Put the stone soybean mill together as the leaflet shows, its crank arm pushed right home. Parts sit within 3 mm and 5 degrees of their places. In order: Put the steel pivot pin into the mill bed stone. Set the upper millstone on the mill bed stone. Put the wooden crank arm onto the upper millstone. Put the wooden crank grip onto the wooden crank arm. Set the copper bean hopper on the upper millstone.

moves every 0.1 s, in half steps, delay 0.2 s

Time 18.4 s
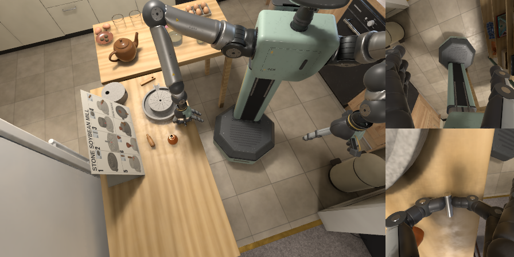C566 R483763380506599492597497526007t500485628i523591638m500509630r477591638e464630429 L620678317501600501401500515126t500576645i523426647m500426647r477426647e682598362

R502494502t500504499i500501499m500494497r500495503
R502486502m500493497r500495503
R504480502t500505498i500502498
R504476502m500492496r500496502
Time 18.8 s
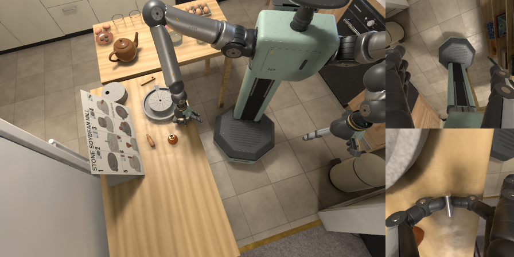C566 R483762380506599492596496526006t500485628i523586642m500509630r477587641e464629429 L620678317501600501401501515126t500576645i523426647m500426647r477426647e682598362

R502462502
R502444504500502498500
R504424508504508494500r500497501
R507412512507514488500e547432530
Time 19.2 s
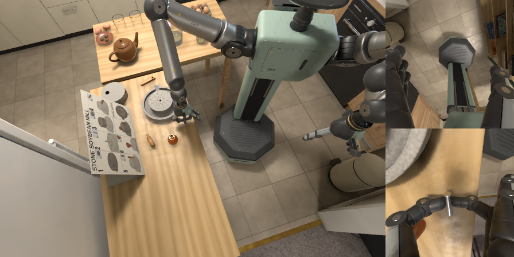C566 R483754380507599492597496525006t500485628i523584643m500509630r477583643e468622431 L620678317501600501401500515126t500576645i523426647m500426647r477426647e682598362

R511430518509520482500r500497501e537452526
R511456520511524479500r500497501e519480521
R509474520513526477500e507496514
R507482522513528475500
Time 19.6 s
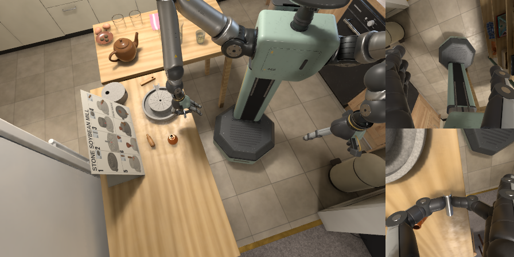C566 R485739383517598497598483511006t500485628i523584643m500509630r477579644e476611438 L620678318500600501401500515126t500576645i523426647m500426647r477426647e682598362

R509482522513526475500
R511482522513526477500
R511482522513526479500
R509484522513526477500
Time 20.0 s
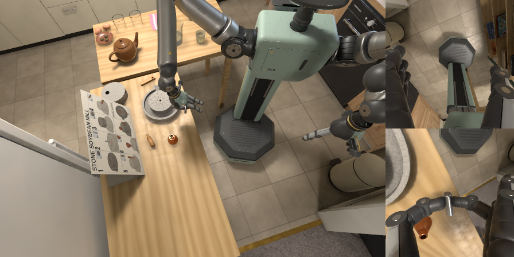C566 R487736388534594501593466488006t500485628i523584643m500509630r477578645e476612442 L620678317501600501401501515126t500576645i523426647m500426647r477426647e682598362

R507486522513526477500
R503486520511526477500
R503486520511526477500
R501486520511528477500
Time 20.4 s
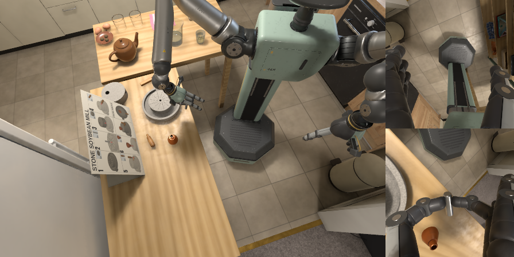C566 R489732392550587501582453466006t500485628i523584643m500509630r477578645e476614446 L620678317501600501401500515126t500576645i523426647m500426647r477426647e682598362

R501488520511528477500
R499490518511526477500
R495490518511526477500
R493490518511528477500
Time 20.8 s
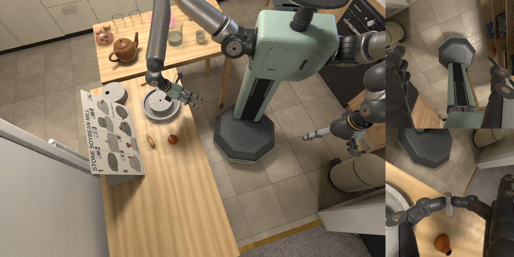C566 R488730396564577496564445446006t500485628i523584643m500509630r477578645e474617450 L620678318501600501401500515126t500576645i523426647m500426647r477426647e682598362

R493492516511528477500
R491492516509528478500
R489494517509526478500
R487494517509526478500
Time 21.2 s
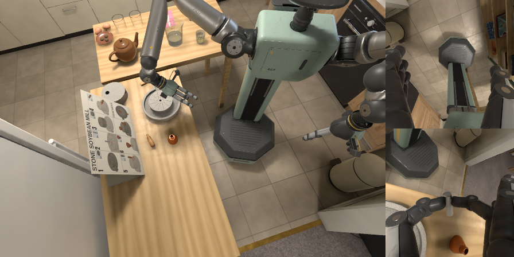C566 R486728399574566487540441430006t500485628i523584643m500509630r477578645e473622456 L620678317501600501401500515126t500576645i523426647m500426647r477426647e682598362

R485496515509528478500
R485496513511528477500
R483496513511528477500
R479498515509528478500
